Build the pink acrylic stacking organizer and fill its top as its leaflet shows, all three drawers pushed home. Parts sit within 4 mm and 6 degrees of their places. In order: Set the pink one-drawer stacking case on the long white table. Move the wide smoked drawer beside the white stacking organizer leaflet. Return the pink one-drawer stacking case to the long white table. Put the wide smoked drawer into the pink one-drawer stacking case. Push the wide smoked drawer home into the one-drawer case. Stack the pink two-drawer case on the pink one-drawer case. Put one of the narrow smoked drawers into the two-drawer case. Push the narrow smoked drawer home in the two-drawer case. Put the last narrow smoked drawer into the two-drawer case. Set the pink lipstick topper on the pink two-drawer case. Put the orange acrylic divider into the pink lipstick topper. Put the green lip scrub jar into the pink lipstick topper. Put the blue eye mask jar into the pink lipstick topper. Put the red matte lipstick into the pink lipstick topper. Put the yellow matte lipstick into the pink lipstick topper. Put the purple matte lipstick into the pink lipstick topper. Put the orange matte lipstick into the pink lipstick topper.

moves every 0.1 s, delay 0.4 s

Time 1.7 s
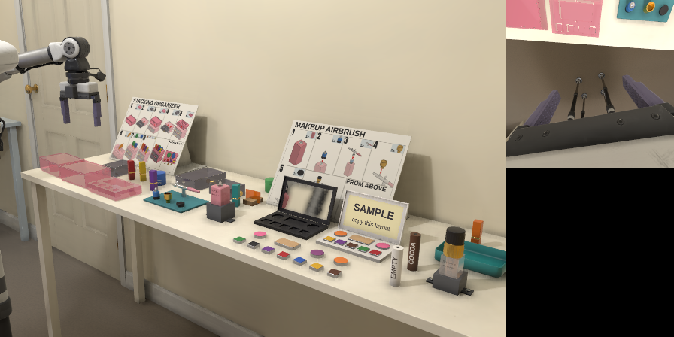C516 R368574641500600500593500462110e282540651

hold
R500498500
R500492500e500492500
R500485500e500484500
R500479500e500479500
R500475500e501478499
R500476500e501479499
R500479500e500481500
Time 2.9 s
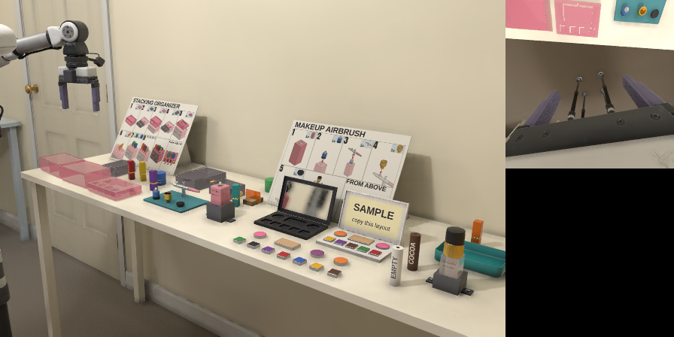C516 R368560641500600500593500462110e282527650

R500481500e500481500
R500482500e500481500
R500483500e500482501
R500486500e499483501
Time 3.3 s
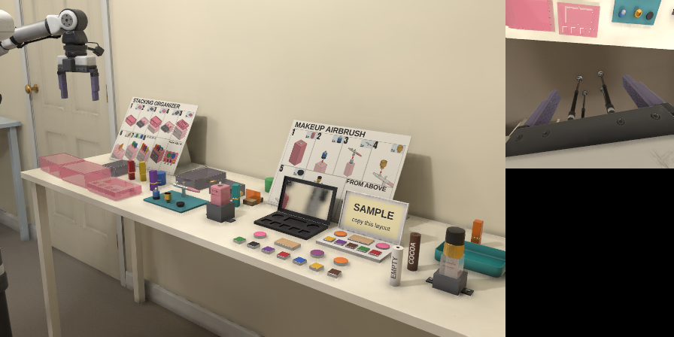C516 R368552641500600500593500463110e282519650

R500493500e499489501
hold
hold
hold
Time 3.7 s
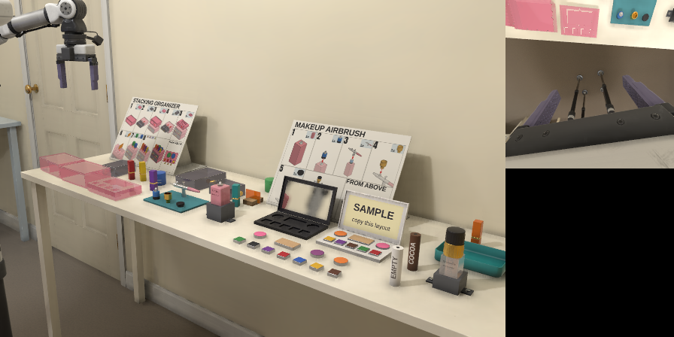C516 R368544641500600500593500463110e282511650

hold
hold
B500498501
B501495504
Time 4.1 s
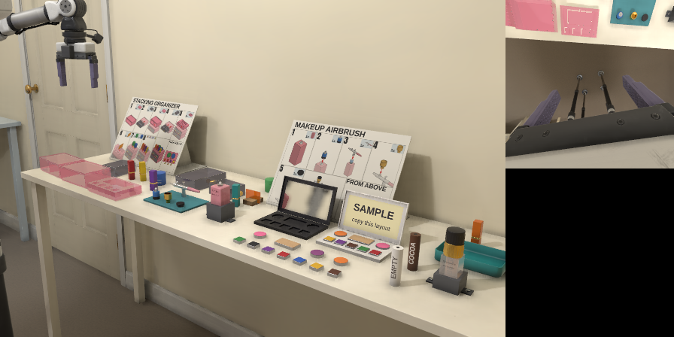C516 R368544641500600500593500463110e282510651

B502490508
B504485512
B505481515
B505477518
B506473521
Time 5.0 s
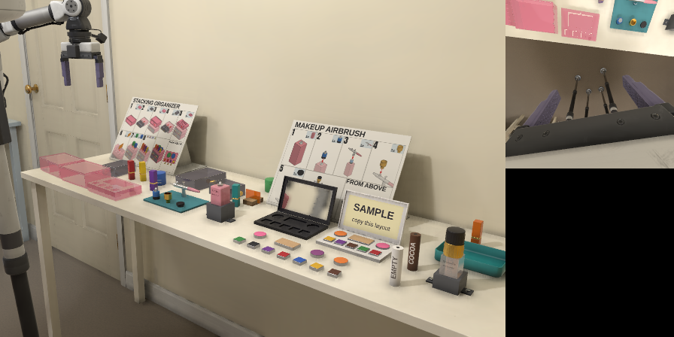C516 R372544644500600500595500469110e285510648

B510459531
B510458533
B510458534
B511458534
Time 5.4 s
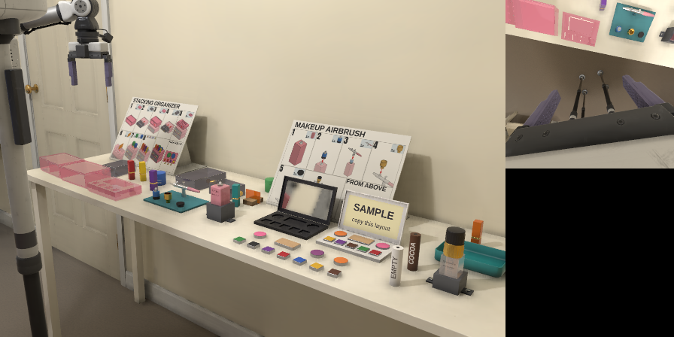C516 R378544648500600500597500477110e291510644

B511457533
B510457533
B510458533
B510460532
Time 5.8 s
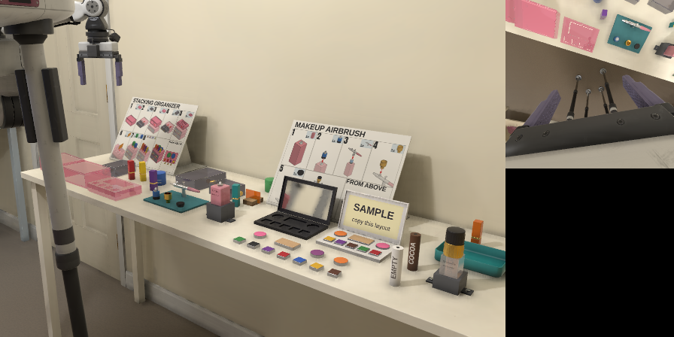C516 R383544653500600500599500487110e297510641

B509462530
B509465528
B508467525
B507470523
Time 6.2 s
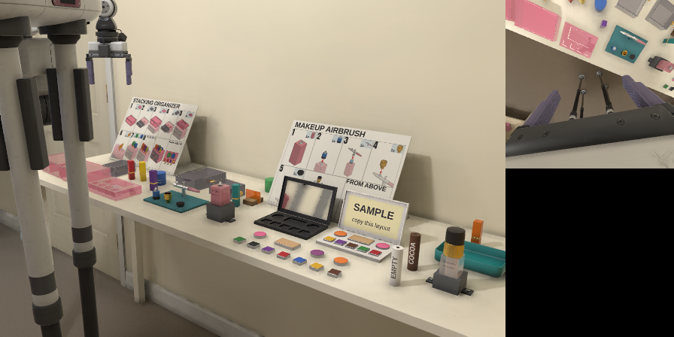C516 R389544659500600500600500497110e304510638

B506474521
B505478518
B504482514
B503486511
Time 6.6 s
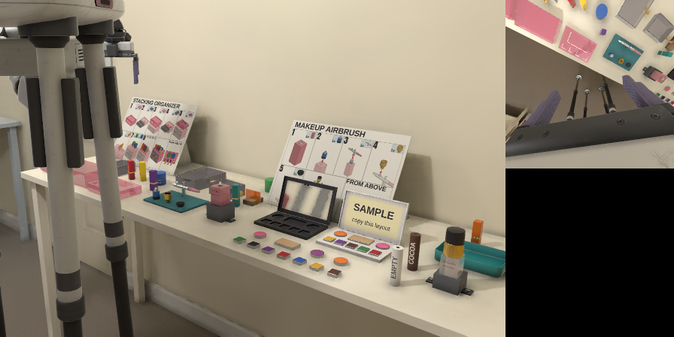C516 R393544664500600500600500505110e310510637

B502490507
B501495504
hold
hold
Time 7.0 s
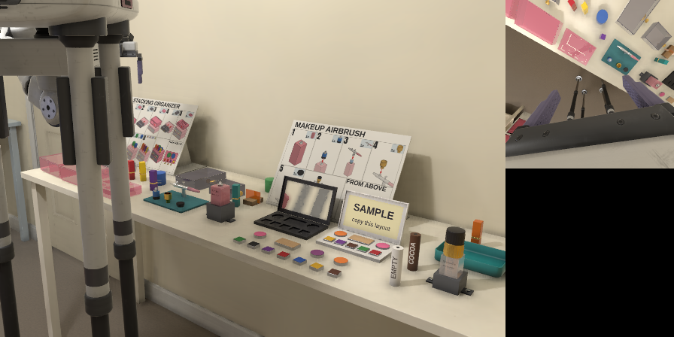C516 R394544667500600500600500509110e313510636

hold
hold
R494507505501497500500
R486516511501494499500
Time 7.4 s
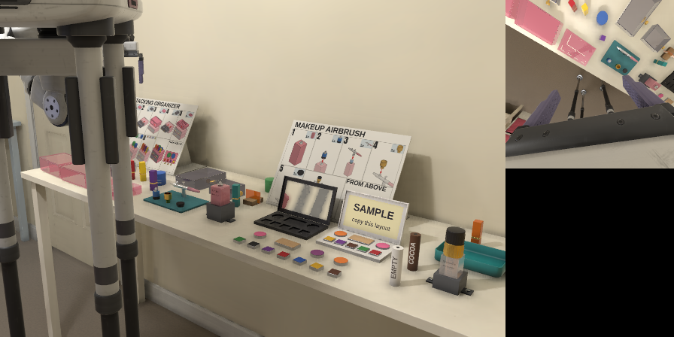C516 R394544667500600500600500510110e313510636

R478526516501491498500
R474534520502489498500
R473538521502488498500
R473538521502488497500
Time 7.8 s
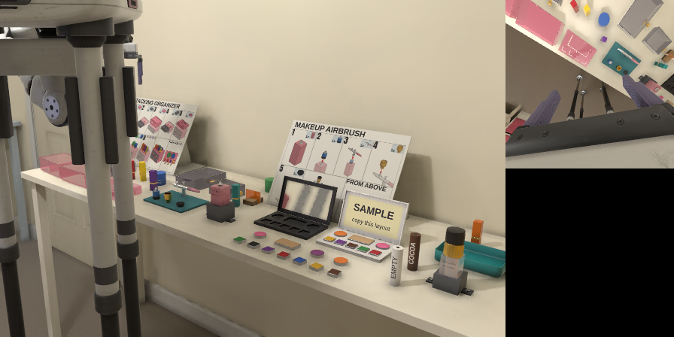C516 R393546669500600501599500513110e313511635

R473538521502488497500e484521484
R472538522502488498500
R472538522502488498500
R473538521502488498500
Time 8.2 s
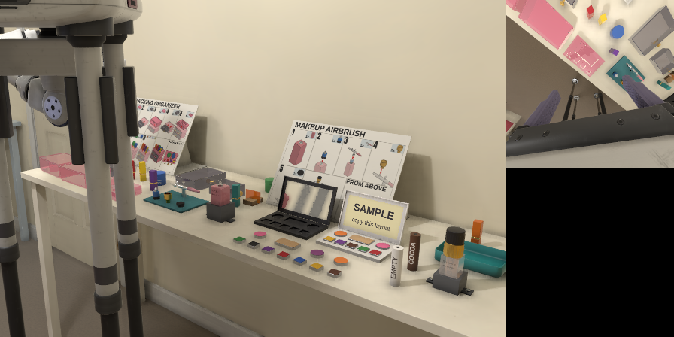C516 R380563678504600503595496531110e303523629

R473538521502488497500
R472538522502488497500
R472539522502488497500
R473538522502487497500
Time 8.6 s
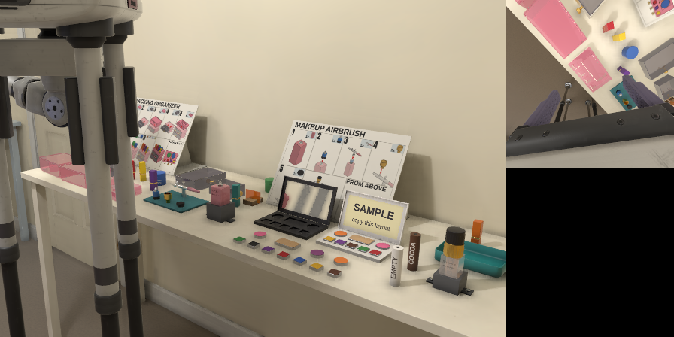C516 R369578686506600506589492546110e299530624

R473538522502488497500
R473538522502488497500
R473537521501488497500
R476535519501490497500
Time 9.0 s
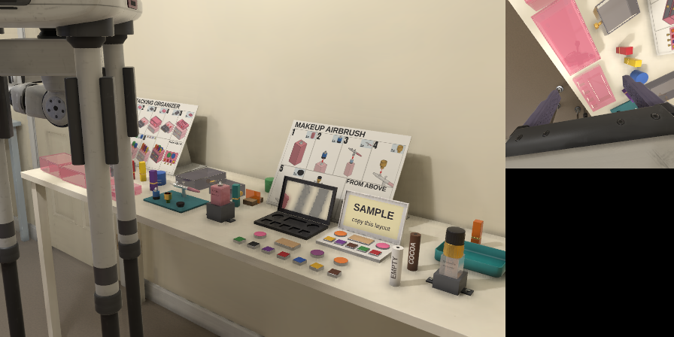C516 R355597697509599510577486563110e294543619

R484530513501493498500
R492523507501496499500
R497513502
hold
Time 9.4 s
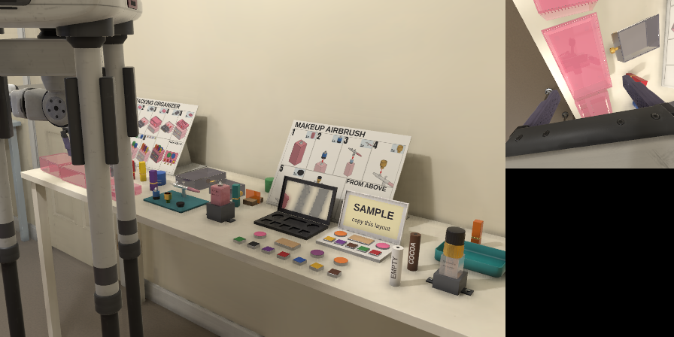C516 R343614705512598514564482574110e293553618

hold
hold
R501507502501500500500
R501515503502500499500
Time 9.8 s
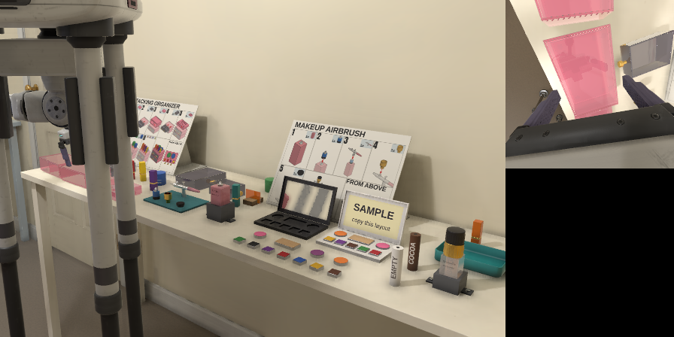C516 R341620707512598515561481577110e294557618

R501519503503500498500
R501518503503500498500
R502514504502500498500
R502509504502500499500
R502507503
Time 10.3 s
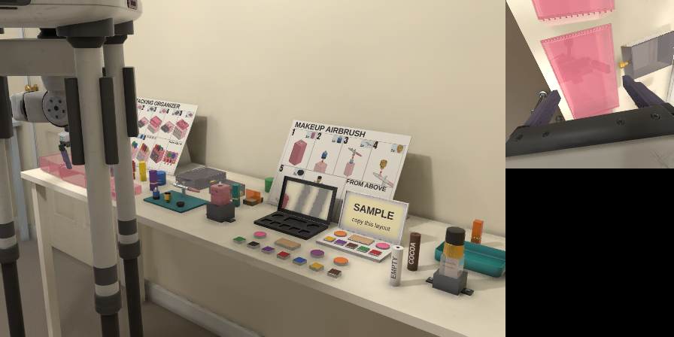C516 R341625708513598517561479576110e294560617

R502507502
R501507501
R501507501
hold
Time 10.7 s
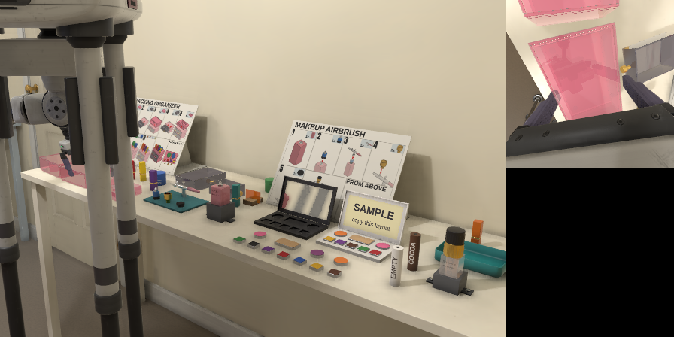C516 R342630709515597520561475575110e294563617

hold
hold
hold
R500500500500500500460
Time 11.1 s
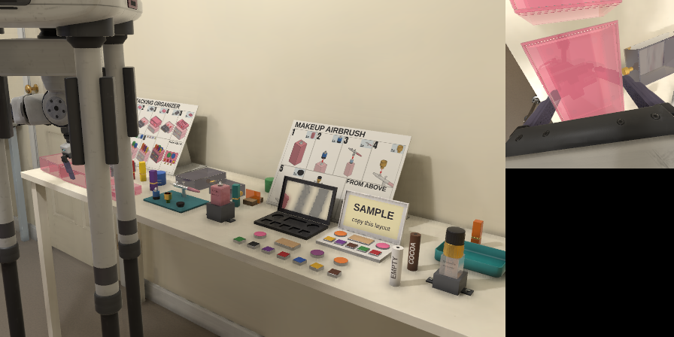C516 R342633710515597520561475575110e294565618

R500500500500500500460
R500500500500500499460
R500500500500500499460
R500500500500500500490
R500500500500500500490
R500500500500500500490
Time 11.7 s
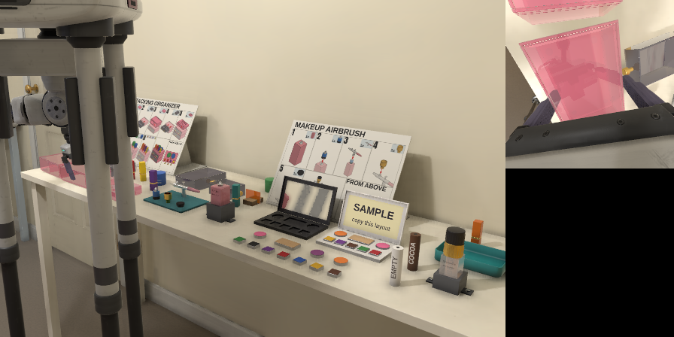C516 R342633710515597520561475575108e294565617

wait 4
R500486500
R499470500
R499455499e497481498
R498452497
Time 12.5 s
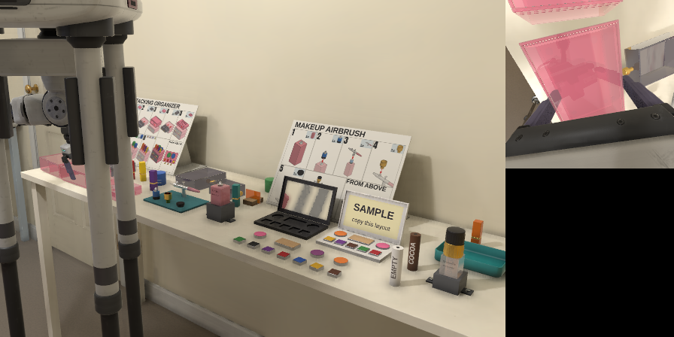C516 R342633710515597520561475575108e294565618

R495477490500500499500
R492508484
R494524488
R498524495500500499500
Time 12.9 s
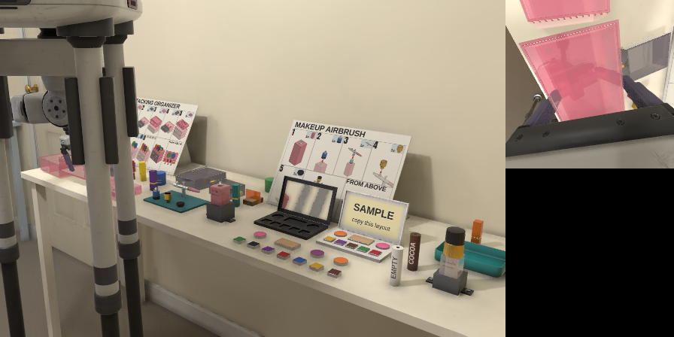C516 R342619710515597520561475575108e293557617

R500515499
hold
hold
hold
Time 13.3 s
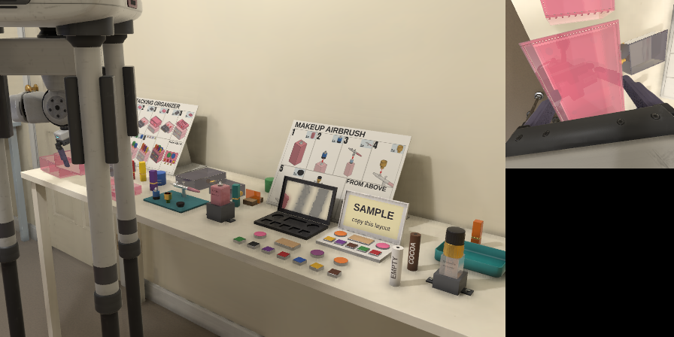C516 R340622705516597520561474575108e292561611

R500507500
R500514501501500500500
R500515500
R500511500
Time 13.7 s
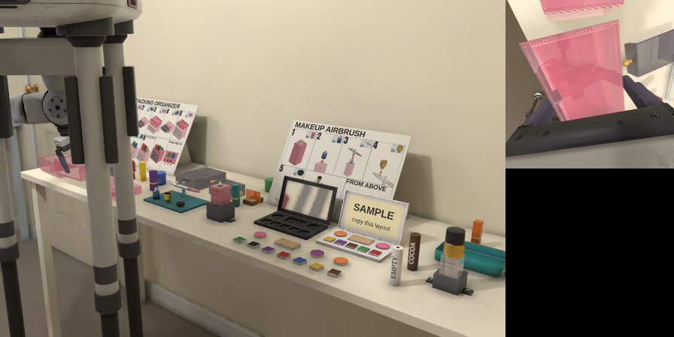C516 R340625705517597520560474575108e292562611

R500509500
R501507500
hold
hold
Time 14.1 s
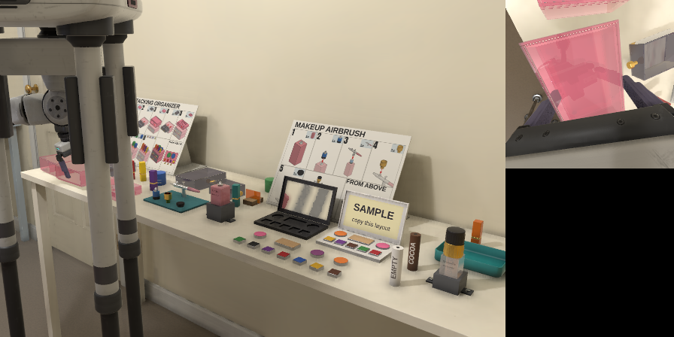C516 R340631705517596520560474575108e292565611

R500501500500500500510
hold
hold
hold
hold
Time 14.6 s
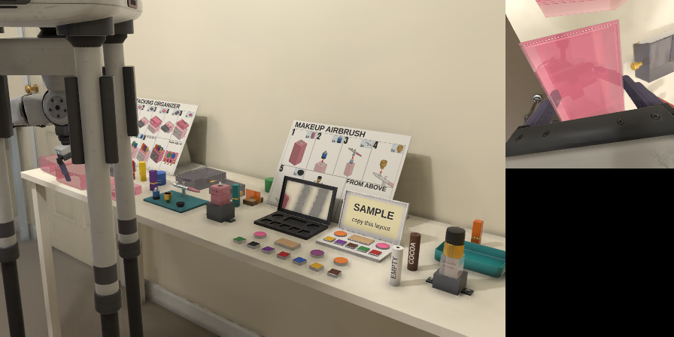C516 R340633705516597520561474575108e293565612

hold
hold
R499496499503500498500
R498491498505500496500
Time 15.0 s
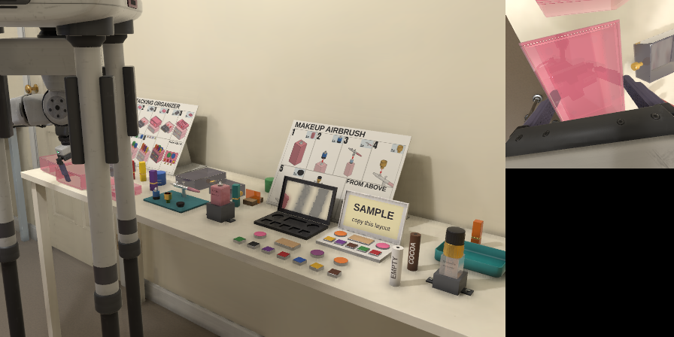C516 R340633705516597520561474575110e293566612

R496485495503500498500
R494479493499500501500
R494476492497500502500
R497475492497500502494
R512478494496495501500
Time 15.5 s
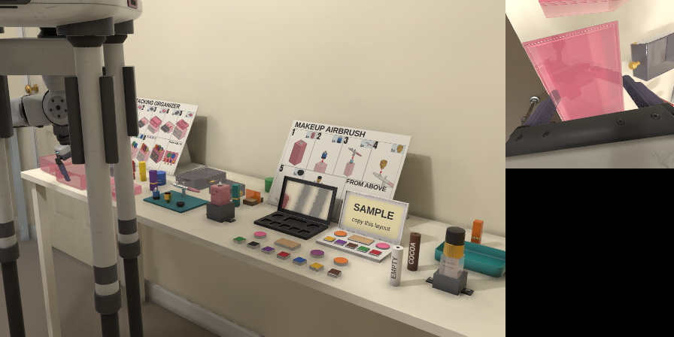C516 R339631704520595524560469574110e292566607

R530481498495489500486e504490520
R545490499495485499500
R552497499495483499484
R555500499494482499500
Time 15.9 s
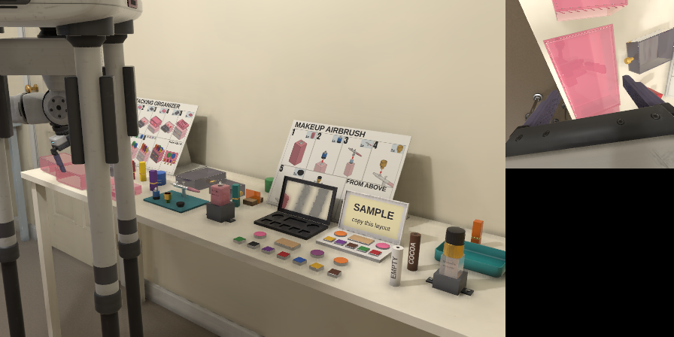C516 R338620701517596521559473576110e291558607

R555500499494481499491
R556500499495481499500
R555500500495481499492e525504543
R555501500495481499500e527505542
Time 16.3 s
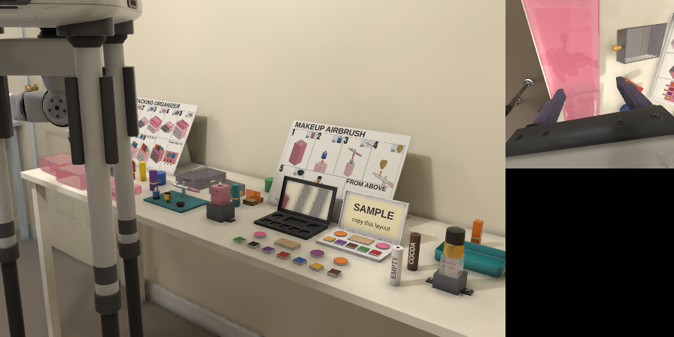C516 R358616701513598517540479589087e295556622

R555501499495481499491
R555500499496481499500
R555500499496481500492
R555501499496481500500
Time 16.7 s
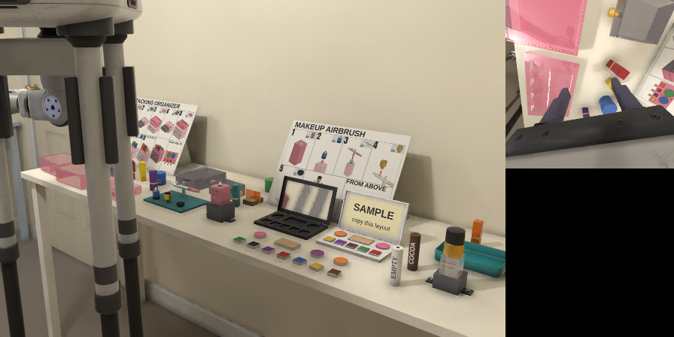C516 R379616701510599514516485598070e303556636

R555500500496481500492
R555500500496481500500e549506531
R555500499496481501491
R555501499496481501500
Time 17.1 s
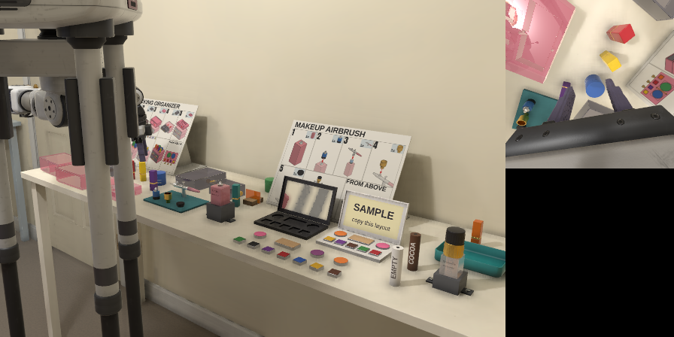C516 R406617701507599509484492598053e323556659

R555501500497482501492
R555500499497482501500
R554501499497481501493
R551507500498482501500
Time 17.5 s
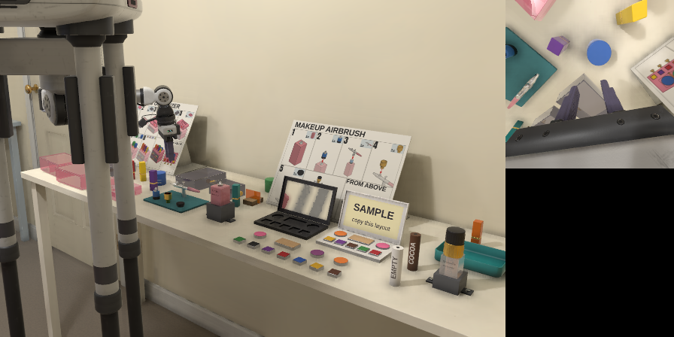C516 R431617701504600505456497590036e346557671

R545514500498485501500
R529520500499490501500
R512522500
R502514500500499500500
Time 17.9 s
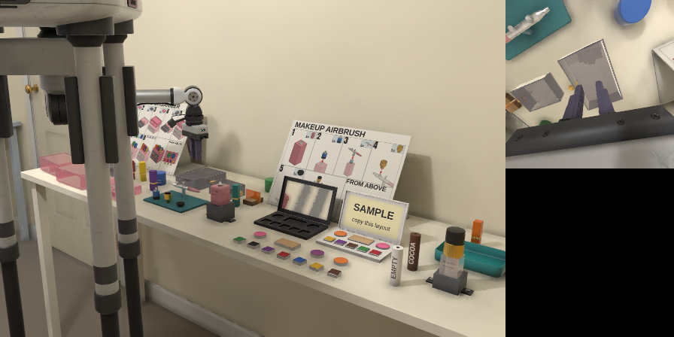C516 R455617701501600501433500574021e370558677

R500505500
hold
hold
R500510501501500499500
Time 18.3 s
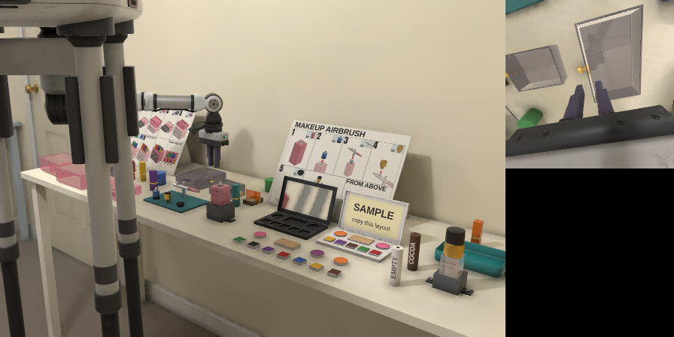C516 R465625701499600500424500565021e379561677

R501520501
R501523500
R501521500
R500520500
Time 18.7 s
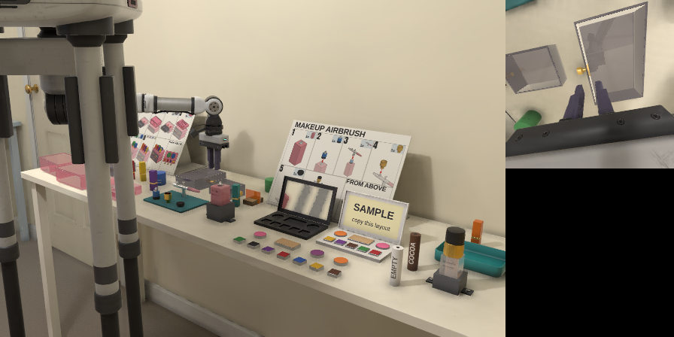C516 R465626701500600500424500565021e379562677

R500518500
R500511500
hold
hold
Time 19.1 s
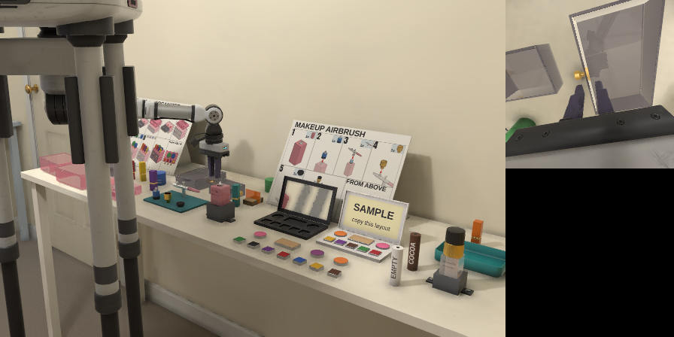C516 R465635701500600501424500565021e379565677

hold
R500500501500500500479
Re499504499
R500500500
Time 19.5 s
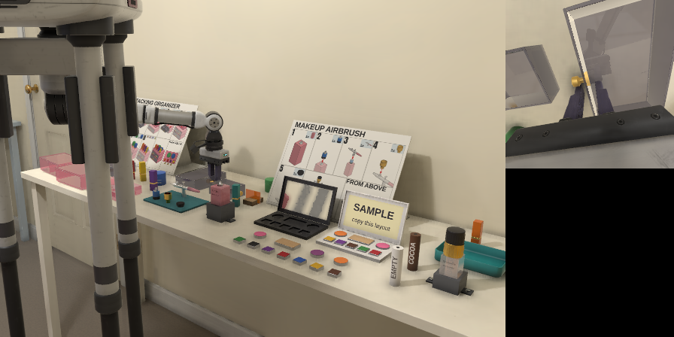C516 R465640701500600501424500565021e380568676

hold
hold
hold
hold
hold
